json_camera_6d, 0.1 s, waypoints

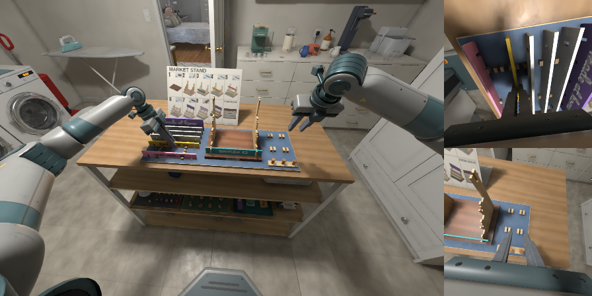R 287 -79 595, 4 33 94, 100 5 -6, 32. L -234 -22 748, 40 67 62, 8 -70 71, 5. Base. Head 4 45. Camera 1392, 0 -71 -71
{"right": {"position": [0.287, -0.079, 0.595], "rotation": [0.068, -0.943, 0.326, 0.997, 0.052, -0.058], "gripper": 0.032}, "left": {"position": [-0.234, -0.022, 0.748], "rotation": [-0.911, 0.236, 0.339, 0.080, -0.704, 0.706], "gripper": 0.005}, "base": [0.000, 0.000, 0.000], "head": [0.070, 0.784]}

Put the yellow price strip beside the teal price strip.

{"right": {"position": [0.287, -0.079, 0.595], "rotation": [0.066, -0.943, 0.327, 0.997, 0.052, -0.053], "gripper": 0.032}, "left": {"position": [-0.234, -0.023, 0.748], "rotation": [-0.911, 0.235, 0.339, 0.080, -0.705, 0.705], "gripper": 0.000}, "base": [-0.001, 0.001, 0.000], "head": [0.074, 0.784]}
